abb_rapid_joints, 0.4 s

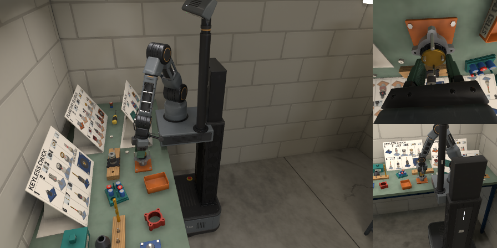R joints -53 24 132 -26 17 68, 296 274 91, 19 5 -98, -17 99 1, 45. Torso joints 583. Base. Camera 253 1312 915, -16 -83 -54, -98 19 1
MoveAbsJ [-53.1,24.2,131.8,-26.1,16.7,68.1], vmax, fine, tool0;
g_MoveTo 45.4;
Set_torso [583.1];
Set_base [0.0,0.0,0.0];

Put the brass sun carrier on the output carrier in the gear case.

MoveAbsJ [-53.1,24.7,131.7,-26.9,16.3,68.9], vmax, fine, tool0;
g_MoveTo 60.4;
Set_base [0.1,0.0,0.0];
